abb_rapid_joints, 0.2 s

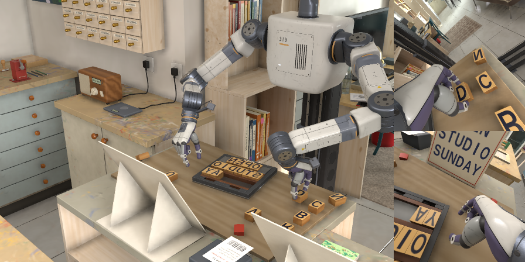R joints 31 43 -47 107 39 -61 50, 536 -141 67, -8 31 -95, 99 9 -5, 33, tips 15 14 124, 15 80 125, 6 44 70, -10 41 62, -21 39 57. L joints 66 42 -87 82 99 -102 -138, 450 261 53, 0 -1 -100, 100 2 0, 25, tips 15 -19 124, 16 -73 125, 6 -43 71, -10 -40 62, -21 -40 56. Torso joints 824. Base. Camera 1596 930 825, -65 -65 -39, -70 72 -2
T_ROB_R: MoveAbsJ [31.3,42.6,-47.4,107.3,39.5,-60.6,49.8], vmax, fine, tool0;
T_ROB_R: g_MoveTo 32.8;
T_ROB_R: Set_thumb [14.9,13.9,124.3];
T_ROB_R: Set_index [15.1,79.5,125.3];
T_ROB_R: Set_middle [6.4,43.8,69.9];
T_ROB_R: Set_ring [-9.8,40.6,62.2];
T_ROB_R: Set_little [-21.5,39.3,56.5];
T_ROB_L: MoveAbsJ [66.1,42.3,-87.2,82.3,98.9,-102.2,-138.1], vmax, fine, tool0;
T_ROB_L: g_MoveTo 24.7;
T_ROB_L: Set_thumb [15.2,-18.7,124.1];
T_ROB_L: Set_index [15.7,-73.3,125.1];
T_ROB_L: Set_middle [6.4,-43.4,70.7];
T_ROB_L: Set_ring [-9.8,-39.8,62.4];
T_ROB_L: Set_little [-20.9,-39.6,56.4];
Set_torso [823.9];
Set_base [0.0,0.0,0.0];

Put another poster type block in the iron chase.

T_ROB_R: MoveAbsJ [30.1,49.9,-44.3,105.2,42.7,-57.3,47.0], vmax, fine, tool0;
T_ROB_R: g_MoveTo 33.0;
T_ROB_R: Set_thumb [14.2,13.7,124.3];
T_ROB_R: Set_index [14.4,79.8,125.3];
T_ROB_R: Set_middle [6.4,43.8,73.6];
T_ROB_R: Set_ring [-9.9,41.1,64.5];
T_ROB_R: Set_little [-21.5,39.3,58.1];
T_ROB_L: MoveAbsJ [66.7,43.4,-84.0,83.4,103.4,-101.2,-128.4], vmax, fine, tool0;
T_ROB_L: g_MoveTo 9.4;
T_ROB_L: Set_thumb [16.0,-36.6,121.0];
T_ROB_L: Set_index [17.2,-58.2,122.1];
T_ROB_L: Set_middle [6.4,-43.4,68.5];
T_ROB_L: Set_ring [-9.8,-39.8,59.7];
T_ROB_L: Set_little [-20.9,-39.6,54.5];
Set_base [0.0,-0.1,0.0];
